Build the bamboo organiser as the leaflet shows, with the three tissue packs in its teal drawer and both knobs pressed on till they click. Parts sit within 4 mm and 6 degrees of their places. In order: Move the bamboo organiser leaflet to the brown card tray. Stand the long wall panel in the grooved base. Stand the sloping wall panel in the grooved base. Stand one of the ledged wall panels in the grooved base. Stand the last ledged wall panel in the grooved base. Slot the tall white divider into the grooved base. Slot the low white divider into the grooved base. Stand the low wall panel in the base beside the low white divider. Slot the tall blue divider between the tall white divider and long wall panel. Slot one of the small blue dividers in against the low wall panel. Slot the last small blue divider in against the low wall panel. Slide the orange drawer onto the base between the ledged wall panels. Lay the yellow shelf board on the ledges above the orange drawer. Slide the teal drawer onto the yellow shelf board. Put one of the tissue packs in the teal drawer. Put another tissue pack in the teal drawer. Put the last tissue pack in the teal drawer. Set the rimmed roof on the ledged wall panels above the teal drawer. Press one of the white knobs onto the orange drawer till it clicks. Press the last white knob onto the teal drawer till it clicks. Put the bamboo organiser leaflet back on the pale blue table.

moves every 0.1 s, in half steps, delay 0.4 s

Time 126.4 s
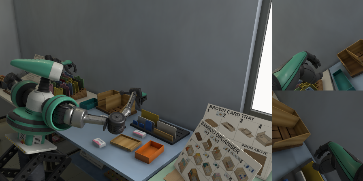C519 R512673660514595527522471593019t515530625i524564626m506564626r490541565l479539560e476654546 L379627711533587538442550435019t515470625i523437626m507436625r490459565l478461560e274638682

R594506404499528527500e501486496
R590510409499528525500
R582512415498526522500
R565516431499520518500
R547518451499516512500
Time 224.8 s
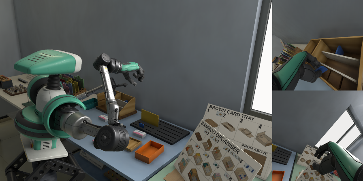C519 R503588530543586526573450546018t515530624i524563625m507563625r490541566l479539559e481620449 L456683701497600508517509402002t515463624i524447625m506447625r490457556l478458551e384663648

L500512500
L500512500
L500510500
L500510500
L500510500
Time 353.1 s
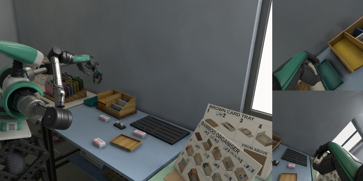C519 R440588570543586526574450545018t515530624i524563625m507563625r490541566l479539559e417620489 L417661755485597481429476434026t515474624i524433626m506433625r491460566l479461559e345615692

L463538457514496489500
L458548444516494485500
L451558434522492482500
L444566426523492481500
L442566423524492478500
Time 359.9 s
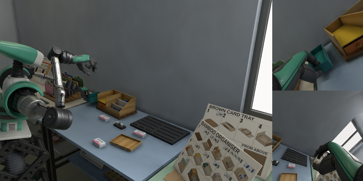C519 R440588570543586526574450545018t515530624i524563625m507563625r490541566l479539559e417620490 L398691741519596523439529426003t515464624i524447626m506445625r490459557l478459552e292626703

L503436453501498502500
L507448439
L509464421498496501500
L510474406498496501500
L509484398498496501500
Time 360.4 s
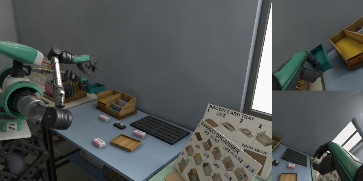C519 R440588570543586526574450545018t515530624i524563625m507563625r490541566l479539559e417620489 L398669736519596523439530426003t515464624i523447626m506445625r490457556l478458551e288621703

L510490392500496500500
L510492392500494500500e551492506
L512492391499494503500e561490507
L510498397e566492503
L509510405498496501500e568500500
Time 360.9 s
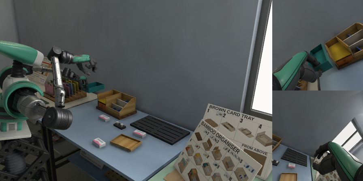C519 R440588570543586526574450545018t515530624i524563625m507563625r490541566l479539559e417620490 L400662715518596523442529424003t515464624i523447626m506445625r490457556l478458551e292619703

L508524422
L506534435498496501500
L503542453
L503546467
L501546483
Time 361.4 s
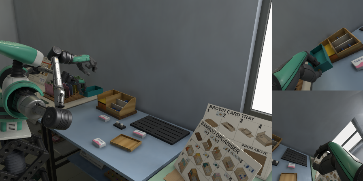C519 R440588570543586526574450545018t515530624i524563625m507563625r490541566l479539559e417620489 L402662689516596523445528421003t515464624i523447626m506445625r490457556l478458551e306618704

L500542493t504484494i498511495
L499530498
L500520500
hold
hold
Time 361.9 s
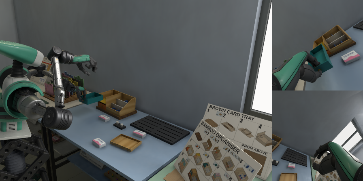C519 R440588570543586526574450545018t515530624i524563625m507563625r490541566l479539559e417620489 L403672680515596522446527421003t514464624i523447626m506445625r490457556l478458551e316623703

hold
hold
hold
L499502503501498497500
L500508504502498496500e503496501
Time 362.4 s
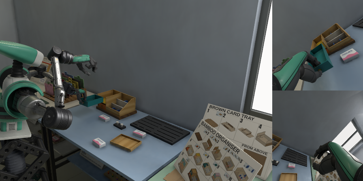C519 R440588570543586526574450545018t515530624i524563625m507563625r490541566l479539559e417620489 L403677680515596522446527421003t515464624i524447625m506445625r490457556l478458551e316625703

L503510508502498496500e503496501
L508508509501498497500e502504499
L508504509e502504499
L506502506
hold
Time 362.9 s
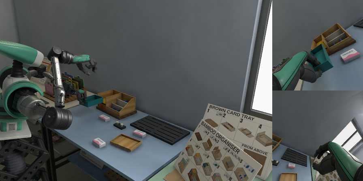C519 R440588570543586526574450545018t515530624i524563625m507563625r490541566l479539559e417620489 L403678681516596523447528420003t515464624i524447625m506445625r490457556l478458551e316625703

hold
hold
hold
hold
L500500500
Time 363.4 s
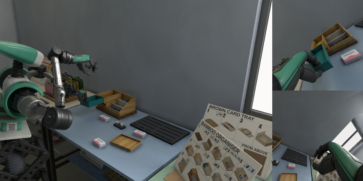C519 R440588570543586526574450545018t515530624i524563625m507563625r490541566l479539559e417620490 L405679682517596523448528420003t515464624i524447625m506445625r490457556l478458551e317625703

L501502502
L502502503500498500500
L505500504
L509498506
L509500506t504484495i496512495
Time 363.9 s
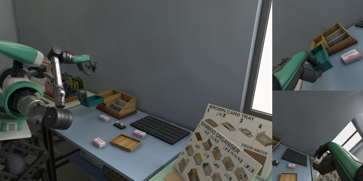C519 R440588570543586526574450545018t515530624i524563625m507563625r490541566l479539559e417620490 L405679682517596523448528420003t515464624i524447625m506445625r490457556l478458551e317625703

L508500505
L508500502
L508498497
L508498495
L508498495
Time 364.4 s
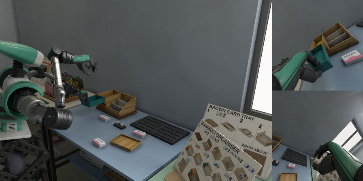C519 R440588570543586526574450545018t515530624i524563625m507563625r490541566l479539559e417620490 L407680684517596523448528419003t515464624i524447626m506446625r490457556l478458551e318625703

L510498494
L509500492
L509500492502502499500
L508500497502504499500
L507500500
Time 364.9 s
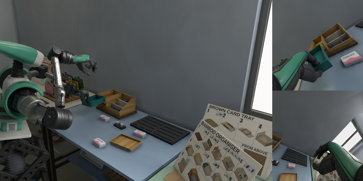C519 R440588570543586526574450545018t515530624i524563625m507563625r490541566l479539559e417620490 L409680683517596523448528419003t516464624i523446626m506446625r490457556l478458551e320625703

L505500504500504500500
L503498508499504498500
L500498512499506498500t502484495
L500500512
L500500512502504499500
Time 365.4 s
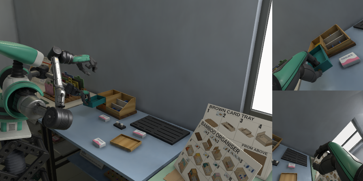C519 R440588570543586526574450545018t515530624i524563625m507563625r490541566l479539559e417620490 L411680682517596523447529420003t516464624i523446626m506446625r490457556l478458551e322626702

L502500511502504499500
L500500512500504500500
L499500513500504500500
L497500511
L499500510502504499500
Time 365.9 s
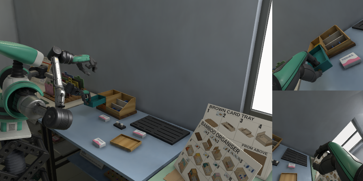C519 R440588570543586526574450545018t515530624i524563625m507563625r490541566l479539559e417620490 L412680685519596522444529423003t515464624i523447626m506446625r490457556l478458551e319626703

L499502510
L499502513500504500500
L499502510
L500500507500502500500
L499498503
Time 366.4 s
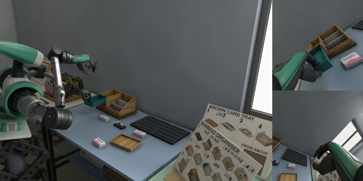C519 R440588570543586526574450545018t515530624i524563625m507563625r490541566l479539559e417620490 L412680688519596522441529425003t515464624i523447626m506446625r490457556l478458551e316625703

hold
hold
hold
L502500506500502500500
L504502514500506500500
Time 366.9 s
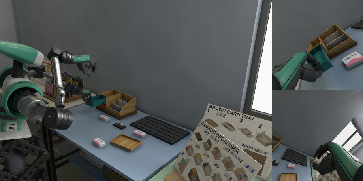C519 R440588570543586526574450545018t515530624i524563625m507563625r490541566l479539559e417620490 L412681690519596521440529425003t515464624i523447626m506446625r490457556l478458551e314625704

L507502526498510501500e487488501
L512504535497512502500
L523502544498512501500
L533504548500510500500
L542502552501506497500
L547502553502504496500t502484494
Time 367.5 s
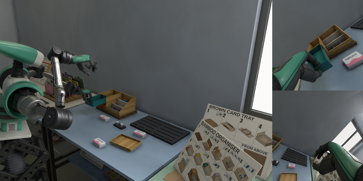C519 R440588570543586526574450545018t515530624i524563625m507563625r490541566l479539559e417620490 L412681692519596520437528428003t515464624i523447626m506446625r490457556l478458551e312625704

L549500552
L550500549
L546500542502500496500e533498493
L537500536
L526498526
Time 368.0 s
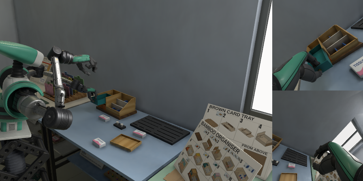C519 R440588570543586526574450545018t515530624i524563625m507563625r490541566l479539559e417620490 L421682704521596518432527432003t515464624i523447626m506446625r490457556l478458551e313624704

L518500517503500498500
L512500511
L509500506
hold
hold
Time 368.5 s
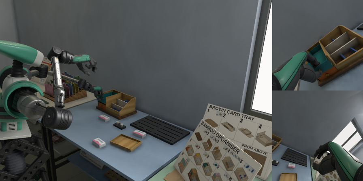C519 R440588570543586526574450545018t515530624i524563625m507563625r490541566l479539559e417620489 L431683715522596519432529433003t515464624i523447626m506446625r490457556l478458551e321624702

hold
Lt501492498i499506498m500504499
Lt500501500i500501500m500501500
Li500499500m500499500
Lt500501499i500499499m500498499
Lt500501499i500498499m500498499
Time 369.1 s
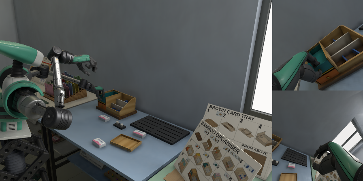C519 R440588570543586526574450545018t515530624i524563625m507563625r490541566l479539559e417620489 L433683716522595520432530433003t515464624i523447626m506446625r490457556l478458551e322625702

Lt500502500i500497500m500497500
Lt500508500i500489500m500491500r500502504l501502502
Lt500508500i500489500m500490500l500501502
Lt500505500r500502507l500501504
Lt500501500l500501503
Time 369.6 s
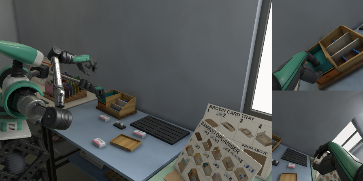C519 R440588570543586526574450545018t515530624i524563625m507563625r490541566l479539559e417620489 L433683716523595520432530433007t515467624i523445625m506444625r490457556l478458551e322625702

Lr500500504l501503504
Lr500500502l501502503
Lr500500502l501500504
Lr500500502l500500502
hold
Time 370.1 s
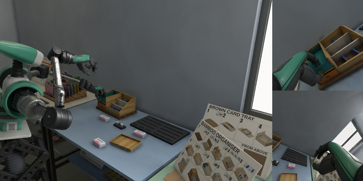C519 R440588570543586526574450545018t515530624i524563625m507563625r490541566l479539559e417620489 L433683716523595520432530433027t515475624i523433625m506433625r490460563l478459555e322625702

Ll500500501
hold
Lt500503500i500496500m500496500
L500492500t500509500i500491500m500490500
L500482500t500514500i500486500m500486500
L499466498t500515500i500485500m500485500
L497454492498500501500
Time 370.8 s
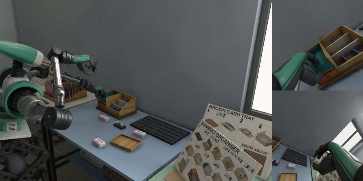C519 R440588570543586526574450545018t515530624i524563625m507563625r490541566l479539559e417620489 L433683716523595520432530433026t515474624i523433625m506433625r490460566l479461560e322625702

L494448475
L487454456498500504500e497476502
L480468427496502505500e497480502
L474484406494502506500e504486500
L467500388494502509500
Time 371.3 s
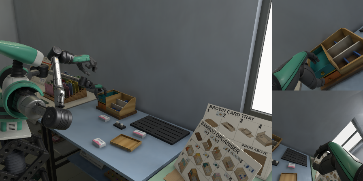C519 R440588570543586526574450545018t515530624i524563625m507563625r490541566l479539559e417620489 L433677716523595520432530433061t515491624i523415625m506415625r490460566l479461560e321623702

L468506381494500509500
L467512377492500510500
L466512375492502510500
L464512376492502510500e543498485
L464512376494502509500e550498482
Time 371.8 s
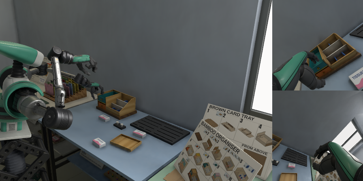C519 R440588570543586526574450545018t515530624i524563625m507563625r490541566l479539559e417620490 L428670697519597516430525433064t515493624i523414625m506414625r490460566l479461560e321619703

L466512375494502509500e561502476
L466514375492502510500e568510469
L467510377492500510500e571510462
L464512376494500509500e576514455
L464512376494502509500e577516447
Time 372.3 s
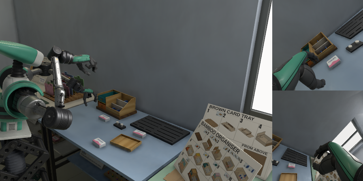C519 R440588570543586526574449545018t515530624i524563625m507563625r490541566l479539559e417620489 L419673666513599510428516432064t515493624i523414625m506414625r490460566l479461560e330619700

L466512379494502509500
L471510390494502509500e569504437
L475508407495502508500e561474440
L481506432496502505500e544460453
L487504456498500504500e527474469
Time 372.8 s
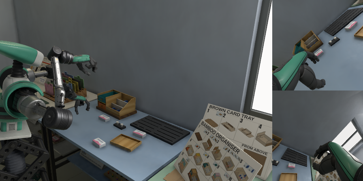C519 R440588570543586526574450545018t515530624i524563625m507563625r490541566l479539559e417620490 L410677634506600504427507432064t515493624i523414625m506414625r490460566l479461560e348623690

L494500480
L498500494498500501500
hold
hold
hold
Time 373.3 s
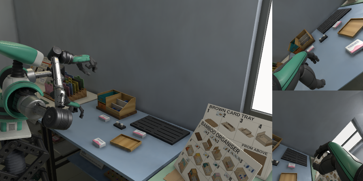C519 R440588570543586526574450545018t515530624i524563625m507563625r490541566l479539559e417620489 L404679612501600500426501433064t515493624i523414625m506414625r490460566l479461560e361619677

B502497500
B506488500
B513475501
B520463501
B526453501
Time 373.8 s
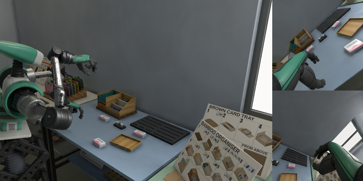C519 R440588570543586526574450545018t515530624i524563625m507563625r490541566l479539559e417620489 L404679612500600500426500433064t515493624i523414625m506414625r490460566l479461560e362619676

B529447501
B530444502
B529446502
B527451501
B522460501
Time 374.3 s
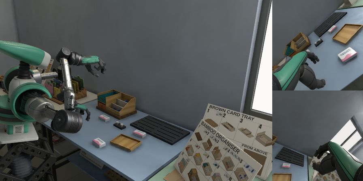C519 R456588561543586526574450545018t515530624i524563625m507563625r490541566l479539559e430620482 L420679602500600500426500433064t515493624i523414625m506414625r490460566l479461560e375619668

B516471501
B508484500
hold
hold
hold
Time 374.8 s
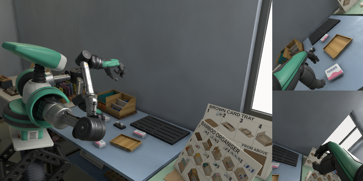C519 R481588547543587526574450546018t515530624i524563625m507563625r490541566l479539559e456620467 L444679589500600500426500432064t515493624i523414625m506414625r490460566l479461560e399619654

hold
hold
hold
hold
hold
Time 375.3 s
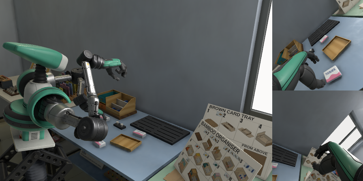C519 R482588546543586526573449546018t515530624i524563625m507563625r490541566l479539559e459620465 L445679588500600500426500432064t515493624i523414625m506414625r490460566l479461560e403619652

hold
hold
L501510497
L500524496
L497542492
